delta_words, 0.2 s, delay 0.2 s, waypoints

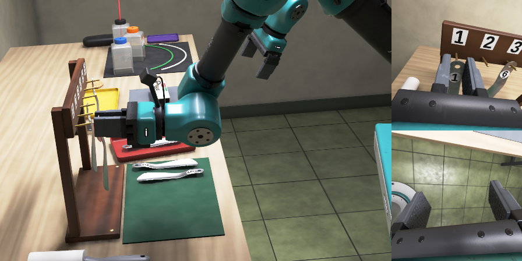R 134 548 1719, -45 87 18, -31 -34 89, 94. L -208 471 1150, -100 -5 -7, -7 0 100, 22. Camera 1512, -2 40 92, 100 6 0

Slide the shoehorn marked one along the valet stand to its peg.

L left 15 down 2 near 1 close 22
